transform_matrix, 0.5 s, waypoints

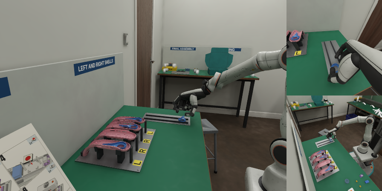R 551 -227 53, 19 45 -87, 92 -38 1, 27, tips 23 33 155, 24 100 157, 9 62 105, -14 57 94, -31 55 85. Base. Camera 320 791 476, 41 -86 -29, -90 -43 1
matrix: 0.332 0.923 0.195 0.551 0.808 -0.385 0.447 -0.227 0.487 0.009 -0.873 0.053; gripper: 0.027; thumb: 0.023 0.033 0.155; index: 0.024 0.100 0.157; middle: 0.009 0.062 0.105; ring: -0.014 0.057 0.094; little: -0.031 0.055 0.085
base: 0.000 0.000 0.000

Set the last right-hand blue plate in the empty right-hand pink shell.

matrix: 0.388 0.895 0.221 0.547 0.787 -0.446 0.426 -0.236 0.480 0.009 -0.877 0.041; thumb: 0.023 0.032 0.155; ring: -0.014 0.057 0.093; little: -0.030 0.055 0.085
